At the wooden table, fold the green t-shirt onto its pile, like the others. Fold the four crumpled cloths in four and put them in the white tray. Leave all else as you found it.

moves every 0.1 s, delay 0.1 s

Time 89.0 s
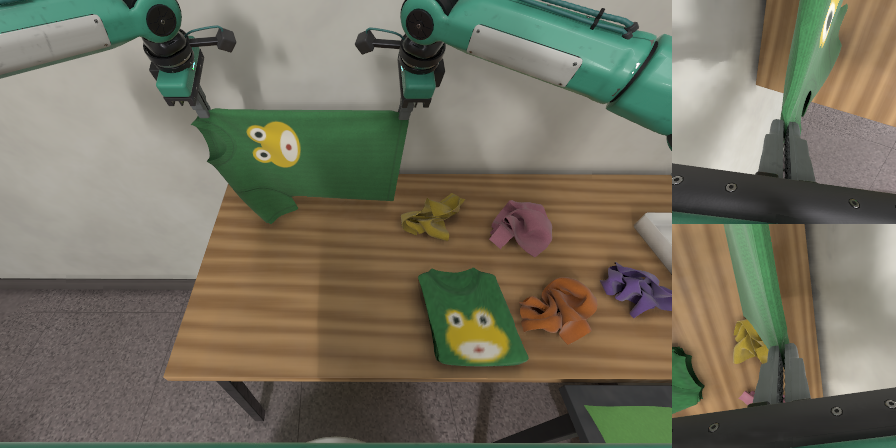C549 R535587395501593536501464593003e610546320 L436586396500593536499536407003e372534307 E500549

R500526472502500500500 L500526472502500500500
R501528471502500500500 L500528470502500500500
R501530469502500500500e513512493 L500529470503500500500
R500529469503500500500 L500530469
R500529470 L501529470502500500500
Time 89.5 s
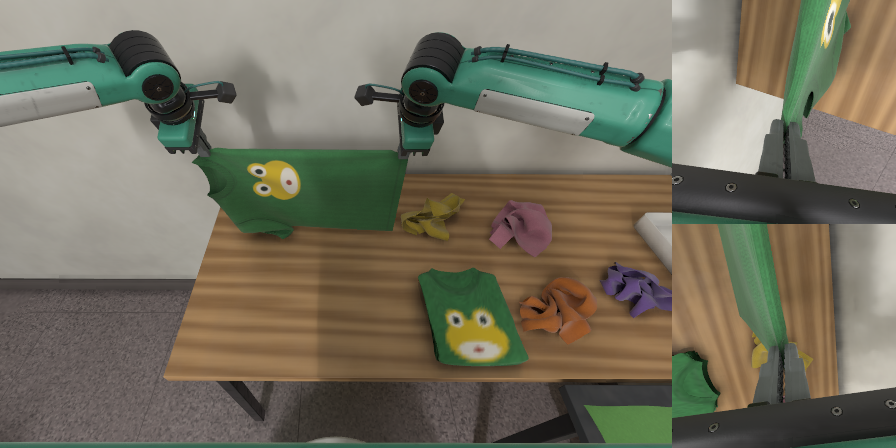C549 R535602380501592540501460592003e618553316 L435601382500592540499540408003e363541300 E500549

R500529471502500501500 L501529471502500500500e489510490
R501529472503500500500 L500529472503500500500e491510491
R501529472504500500500 L500529472504500500500
R501530472504500500500 L500530472504500500500
R501531472504500500500 L500531472504501500500
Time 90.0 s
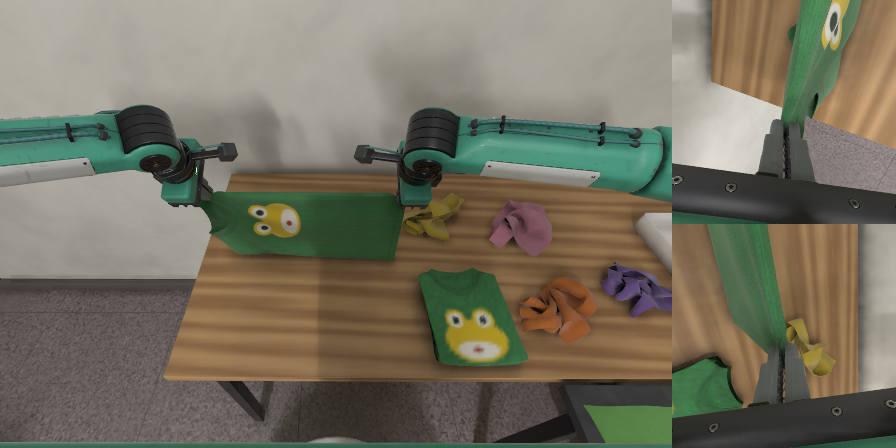C549 R535617366501589545502455589003e623561312 L435617367500589545499545411003e357548295 E500549

R500531472504499500500 L501531472504501500500
R500531472504499500500 L501531472504500500500
R500531472504500500500e501517497 L500531472504500500500
R501530473504500500500e499518497 L500531472504500500500e496516495
R500529474504500500500 L500529473504500500500
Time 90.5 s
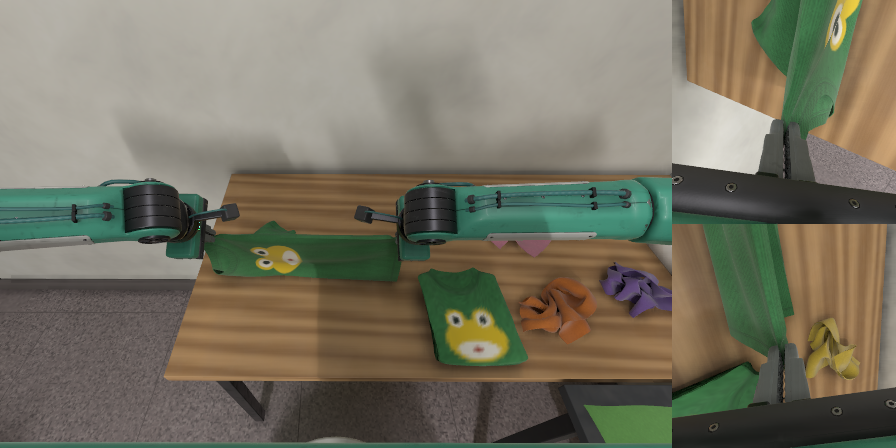C549 R534634352501586551501449586003e624571310 L435634353501586551499551414003e354557290 E500549

R501529473504500500500 L500528474504500500500
R501526474504500500500 L500526474504500500500
R501524476504500500500 L500524475504500500500
R500523476504500500500 L500523476504500501500
R500521477504500500500 L501522476504500501500
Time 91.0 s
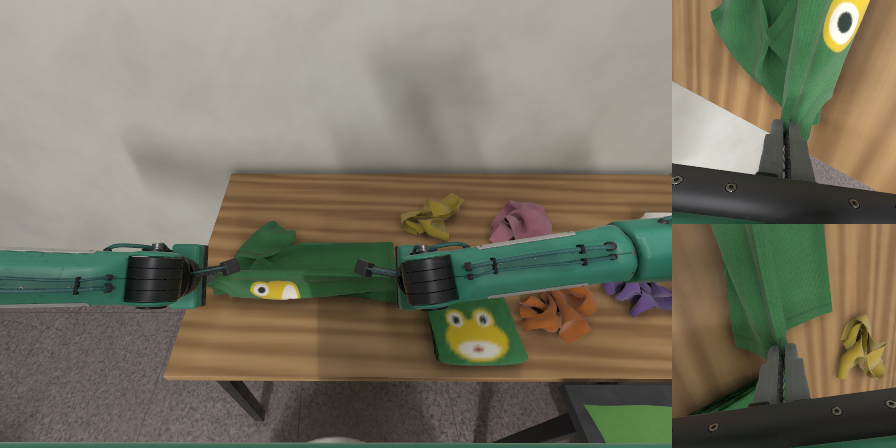C549 R534648339501582557501443582003e624583307 L435648341501582557499557418003e352567287 E500549

R500520477504500500500 L501520477504500500500
R500518478504500500500e495517497 L500518478504500500500e500514496
R500516480505500500500e495515497 L500516480504500500500e500512498
R500513482504500500500 L501513482504500500500
R501510484 L500510484
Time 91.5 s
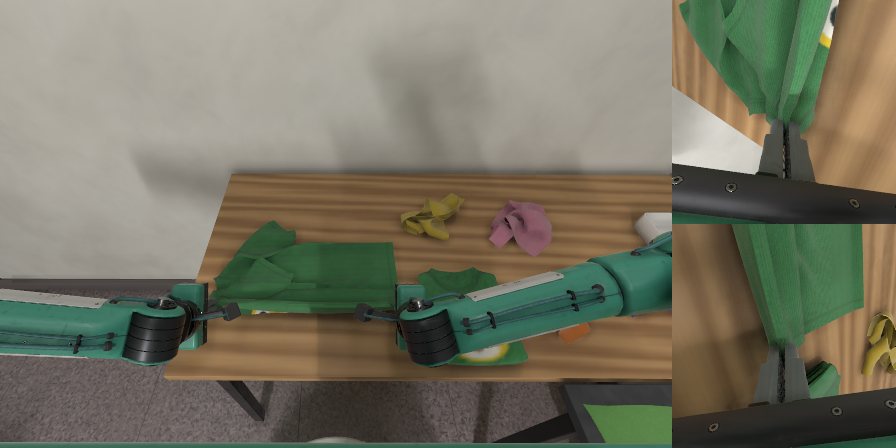C549 R534658329501578563501437578003e622592305 L435658330500578563499563422003e352575285 E500549

R501507486501500500500 L500507486
R501505487 L500505488
R501504489 L501504489
R500503492 L500503491
R500503494 L500502494
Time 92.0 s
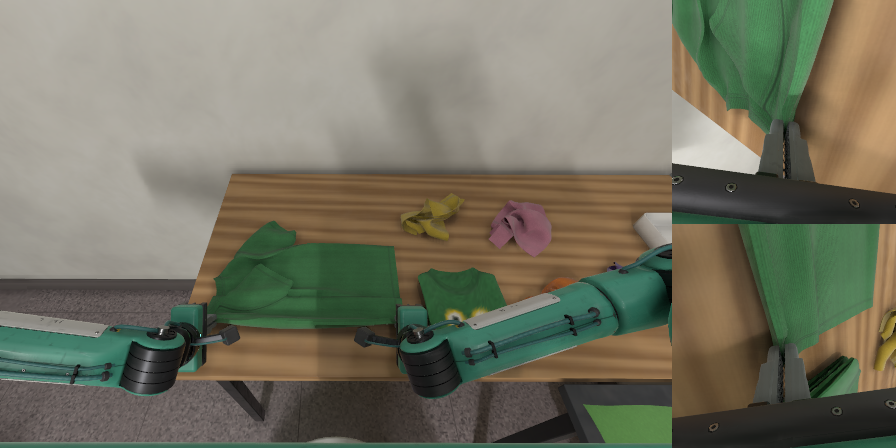C549 R534662322501577564501436577003e621596304 L435662324500577564499564423003e352578284 E500549

L500501497
L501500498
R501499499
hold
hold
R501499497499500500500 L500498497499500500500
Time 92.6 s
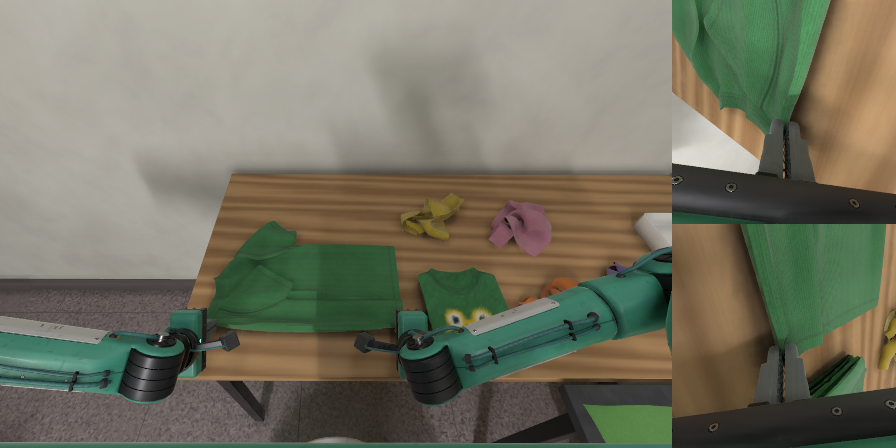C549 R534663321501577564501436577003e621597303 L435663323500577564499564423003e352578283 E500549

R501498494497500500500 L500498494497500500500
R501498490495500500500 L499498490496500500500
R501498487495500500500 L499498487495500500500
R501498486495500500500 L499498486495500500500
R501498487496500500500e499498502 L500498487495500500500
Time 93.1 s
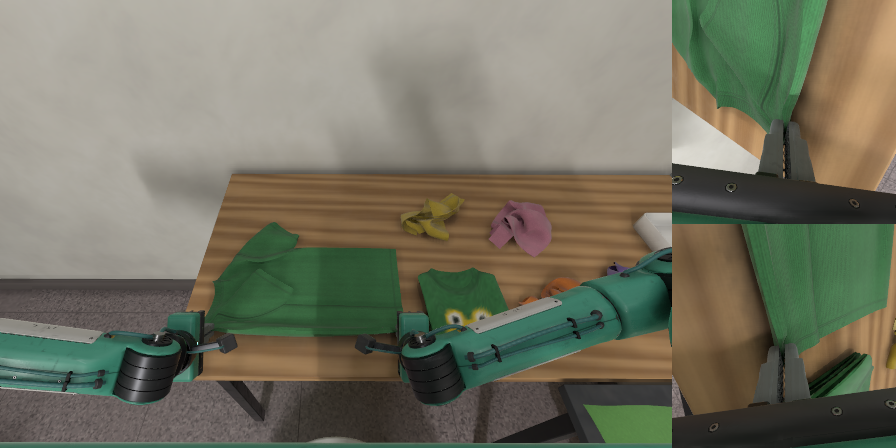C549 R534662317500581559501441581003e622596303 L434662319501581559499559419003e351577282 E500549

R501499488496500500500 L500499488496500500500e498502494
R500500488496500500500 L500500488497500501500e496504493
R500501488496501500500 L500501488497500500500
R500502489497500500500 L500501489497500500500
R501501492497500500500 L500501492497500500500
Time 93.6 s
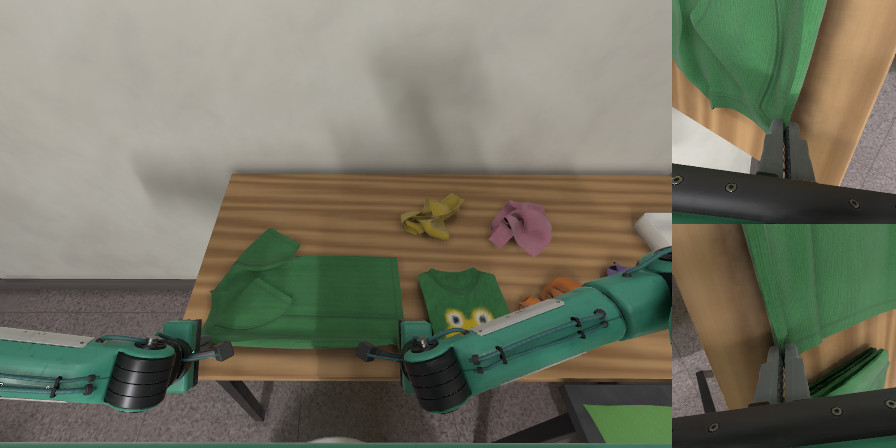C549 R534662311501585553502447585003e622597303 L434662313501585553499553415003e349577279 E500549

R501501494497500500500 L500501494497500500500
hold
R500500498
hold
L501499499
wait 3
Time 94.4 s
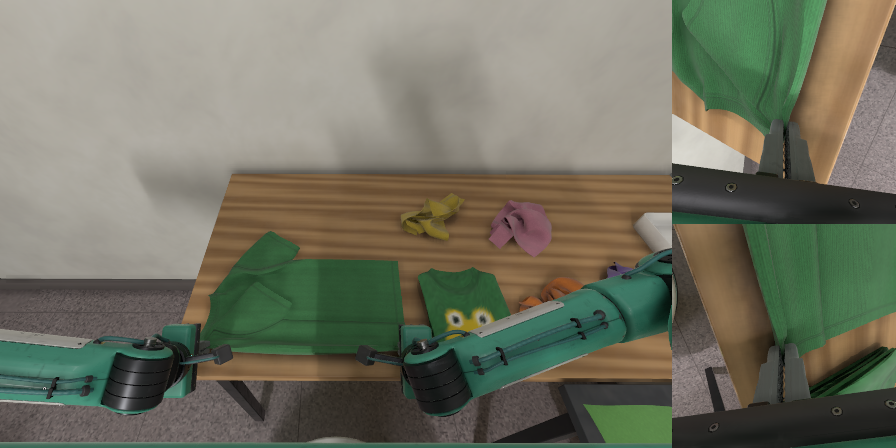C549 R534663309500587550501450587003e622597303 L434663311501586550499550414003e349577279 E500549

R501499500
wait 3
R500499499500500500510 L500499499500500501510
R500499499500500500519 L500498499500500501519
R501497498 L500497498500500500500
R501496497 L500496497499500500500
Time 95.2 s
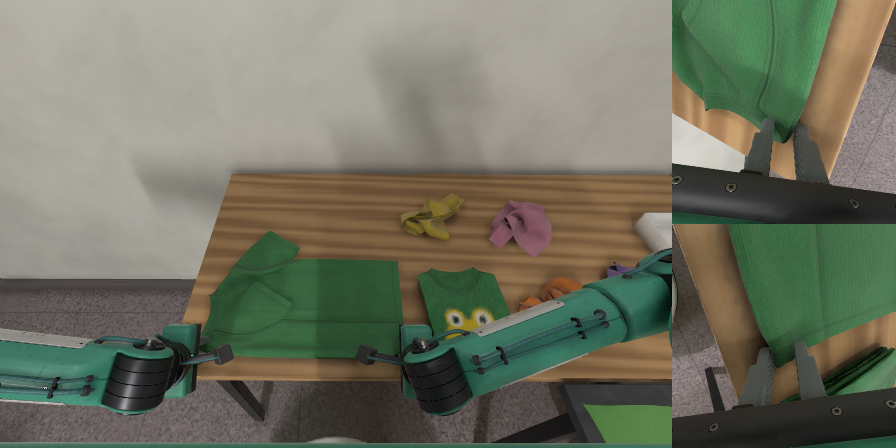C549 R534663310500587550501450587022e622596303 L434662311500586550499550414022e349577279 E500549

R501494496497500500500 L500493496497500500500
R501491495494500500505 L499491495494500500505
R502487494492500500500 L498487493492500500500
R503485492492500500500 L498485493492500500503
R504484493492500500500 L498484493492500500500
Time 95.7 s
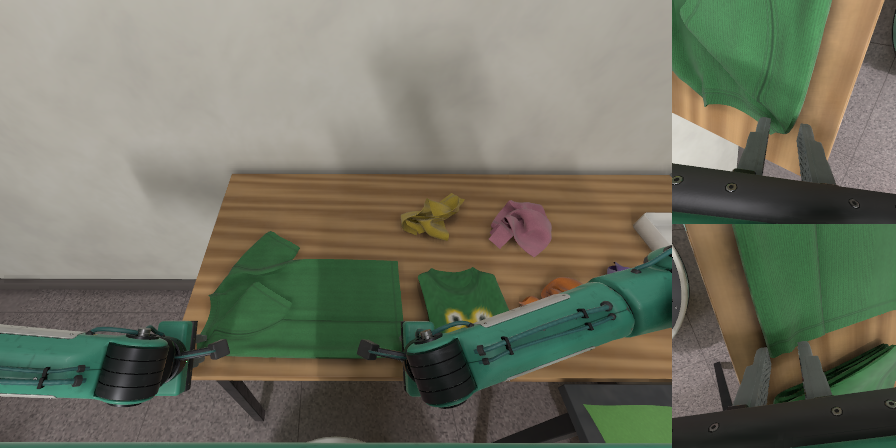C549 R535658307500591542501458591027e624593303 L433658308500591542499542409030e347572277 E500549

R504484496492500500500 L498484496492500500500
R505484503492500500500 L497482503492499500500
R505483512492500500503 L498481511492499500500
R505482524492500500500 L499480521492500500500
R505481533492500500500 L499479530492500500500
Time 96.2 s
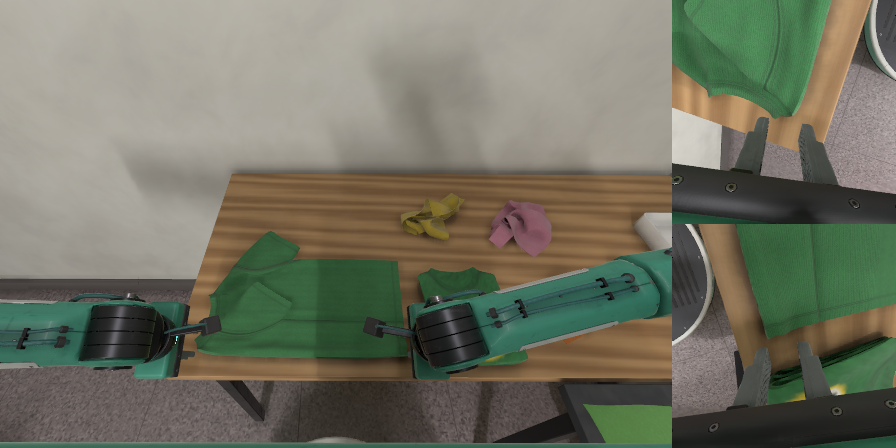C549 R537650309500596529501471596030e628583304 L432649310500596529499529404030e346565277 E500549

R505481541492500500500e505472504 L499477537492500500500e507481518
R506480546492500500500 L499477541492500500500
R506481549492500500500 L500477543493500500500
R505482548492500500500 L500479542492500500500
R504484544492500500500 L499481539492500500500
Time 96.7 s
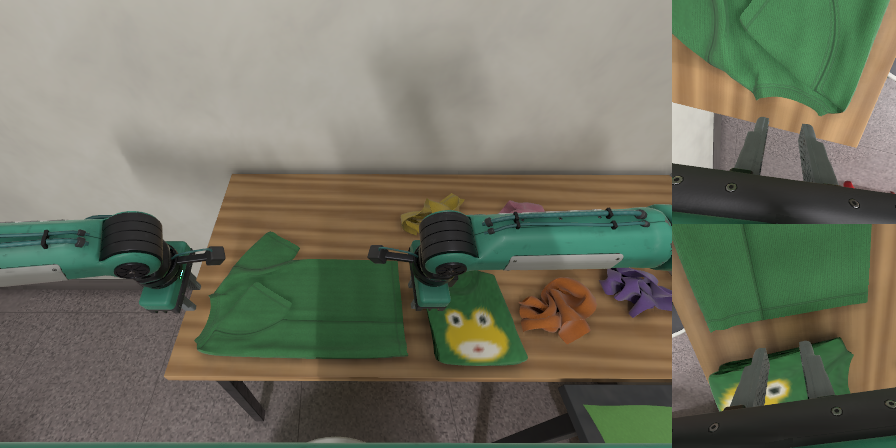C549 R540640332500599514501486599030e629571306 L431638331500599514498514401030e351557286 E500549

R504486538493500500500 L499484534493500500500
R503490528493500500500 L500489524493500500500e513491519
R502493518493500500500 L500492515493500500500e510493515
R501497508 L500495507
hold
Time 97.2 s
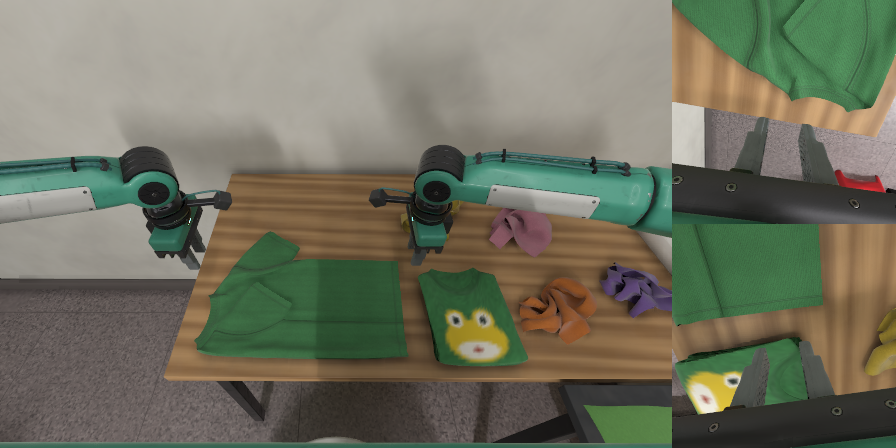C549 R541635348500600500501500600030e625569309 L431633344500600500498500400030e356554294 E500549

hold
L500499498500499500500
R501499499
L501500500
R500502501 L504503505
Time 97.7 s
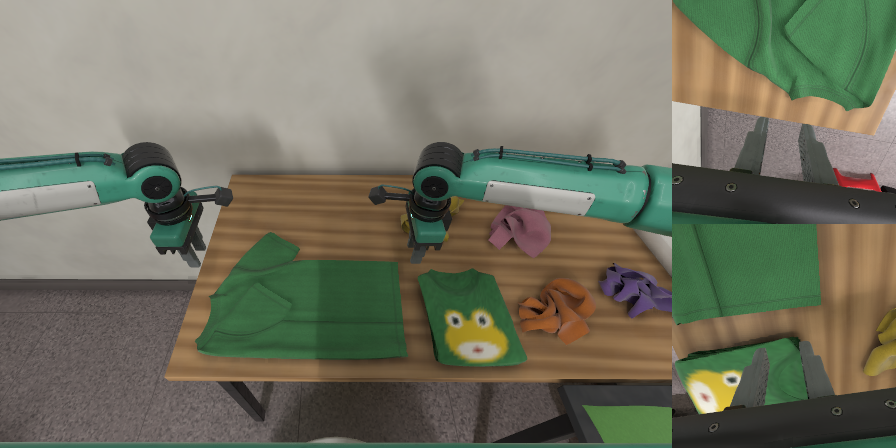C549 R541636348500600500501500600030e625569310 L431633344500600500499500400030e356555294 E500549

R499505502 L508506511
R497511505 L514511520
R496515508 L521516528
R495519510 L526521536
R494521510 L528524540e539511538
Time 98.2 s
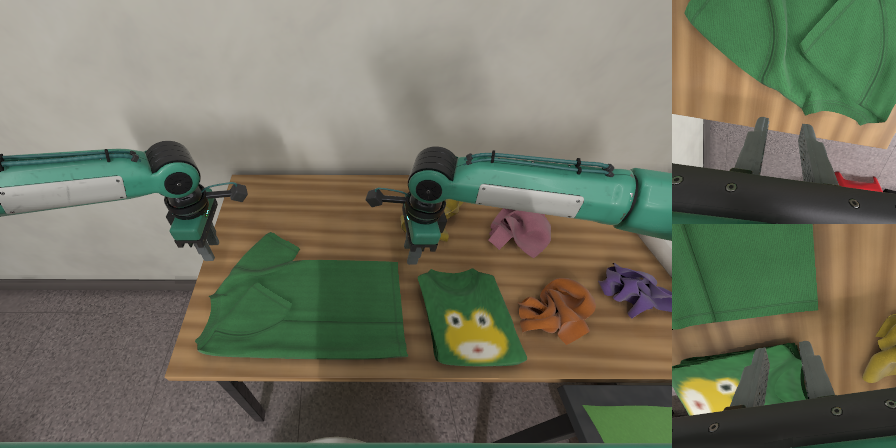C549 R540641351500600500501500600030e622572311 L438639354500600500499500400030e367558306 E500549

R493523510e487511508 L530526542
R494523510e486510508 L529525542
R494522510 L527525538
R495522508500500500497 L523524533501501501503
R496520506 L517522524
